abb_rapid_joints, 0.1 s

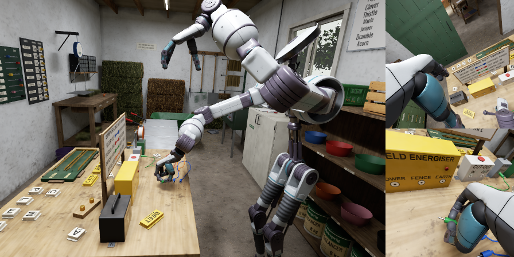R joints 76 20 -85 86 35 -87 120, 748 26 42, 4 24 -97, 68 -72 -15, 0, tips 24 45 132, 28 69 135, 9 56 78. L joints 108 36 -54 99 67 -109 51, 697 138 655, 0 0 -100, -100 0 0, 119, tips 21 14 152, 30 -130 154, 6 -130 154. Torso joints 544. Base. Camera 867 1074 643, -23 -94 -26, -97 23 6
T_ROB_R: MoveAbsJ [76.1,20.4,-85.5,86.3,35.4,-87.0,120.2], vmax, fine, tool0;
T_ROB_R: g_MoveTo 0.0;
T_ROB_R: Set_thumb [23.6,44.8,132.3];
T_ROB_R: Set_index [27.7,69.3,134.9];
T_ROB_R: Set_middle [8.9,55.6,78.4];
T_ROB_L: MoveAbsJ [108.3,35.8,-53.8,98.8,66.6,-108.6,51.1], vmax, fine, tool0;
T_ROB_L: g_MoveTo 119.0;
T_ROB_L: Set_thumb [21.5,13.6,151.9];
T_ROB_L: Set_index [29.9,-129.6,153.6];
T_ROB_L: Set_middle [5.8,-130.1,154.5];
Set_torso [543.8];
Set_base [0.0,0.0,0.0];

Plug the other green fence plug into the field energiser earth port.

T_ROB_R: MoveAbsJ [75.0,18.7,-83.0,84.1,36.2,-91.7,126.1], vmax, fine, tool0;
T_ROB_R: Set_thumb [28.4,69.3,117.3];
T_ROB_R: Set_index [32.3,46.2,118.9];
T_ROB_R: Set_middle [8.9,55.3,78.6];
